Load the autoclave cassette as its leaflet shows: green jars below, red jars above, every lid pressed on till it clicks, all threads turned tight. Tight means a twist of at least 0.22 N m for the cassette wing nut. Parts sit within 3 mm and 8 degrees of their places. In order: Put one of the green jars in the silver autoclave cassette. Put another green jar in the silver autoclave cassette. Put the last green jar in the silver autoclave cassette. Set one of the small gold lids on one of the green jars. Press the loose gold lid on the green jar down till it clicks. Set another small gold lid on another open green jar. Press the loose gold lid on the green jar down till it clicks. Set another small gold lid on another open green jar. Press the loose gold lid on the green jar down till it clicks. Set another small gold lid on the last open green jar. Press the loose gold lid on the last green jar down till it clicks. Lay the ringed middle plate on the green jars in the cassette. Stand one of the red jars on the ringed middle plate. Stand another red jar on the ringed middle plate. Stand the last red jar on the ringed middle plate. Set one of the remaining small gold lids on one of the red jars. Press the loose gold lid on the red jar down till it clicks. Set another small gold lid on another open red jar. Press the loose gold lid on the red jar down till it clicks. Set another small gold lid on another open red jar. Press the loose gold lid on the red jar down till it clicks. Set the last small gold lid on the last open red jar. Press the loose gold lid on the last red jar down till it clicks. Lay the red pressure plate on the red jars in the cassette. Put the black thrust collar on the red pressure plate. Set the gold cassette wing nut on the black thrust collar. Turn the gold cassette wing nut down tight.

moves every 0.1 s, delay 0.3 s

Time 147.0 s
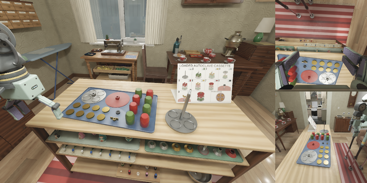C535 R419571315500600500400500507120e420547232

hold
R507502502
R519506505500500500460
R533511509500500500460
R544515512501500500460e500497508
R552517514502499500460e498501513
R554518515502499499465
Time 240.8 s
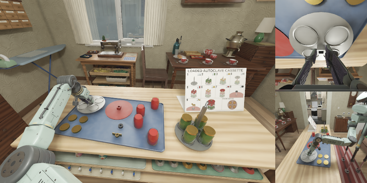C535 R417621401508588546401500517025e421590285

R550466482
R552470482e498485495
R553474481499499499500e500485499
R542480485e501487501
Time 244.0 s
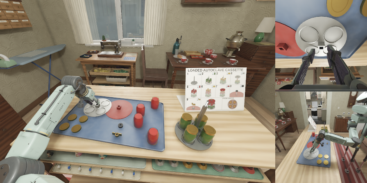C535 R427622394508588547401500517037e418592278

R501510505e502501504
R501507503
hold
R500501501
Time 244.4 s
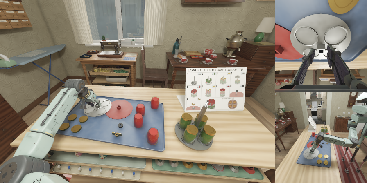C535 R427629396508588546401500517037e419595280

hold
R500500500500500500463
hold
R500500500
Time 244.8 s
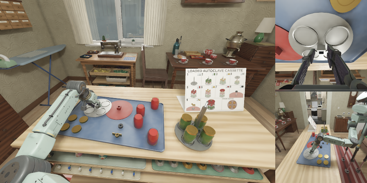C535 R427630397508588546401500517037e419596280

hold
hold
hold
hold
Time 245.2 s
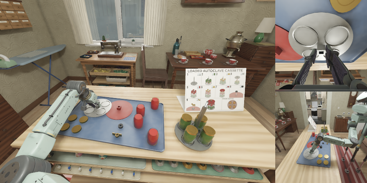C535 R427630397508588546401500517025e419596280

hold
hold
hold
R500485500
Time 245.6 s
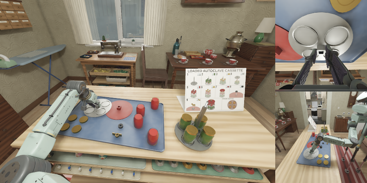C535 R427630397508588546401500517025e419596280

R501471499
R509462496
R518460493e498479500
R531459489e498478499
R541460485500500500500e498478498
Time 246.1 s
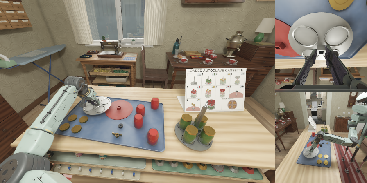C535 R429620396508588546401500517025e419591281

R548463483500499500500e500480500
R550465481e501480501
R551467481500499500500e503480505
R553468480500499499500e505478508
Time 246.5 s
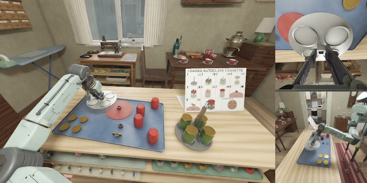C535 R445603390507588546401500516025e418581280

R555471480500499499500e507477510
R555472481500498500500
R556472480
R555474480500499499500e514476517
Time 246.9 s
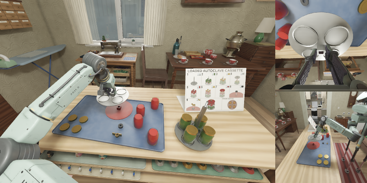C535 R468590382506588547401500514025e420572283

R555476480500499499500e516475518
R557477479500498499500e520472520
R558478479e524471521
R557480479500499500500e527472522
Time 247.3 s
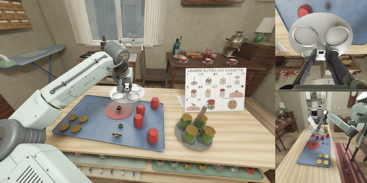C535 R492579373505588547401500511025e426561291

R557481479500498500500e531471522
R557480480e534470521
R557481480500499499500e537472520
R558482479500499499500e543483528
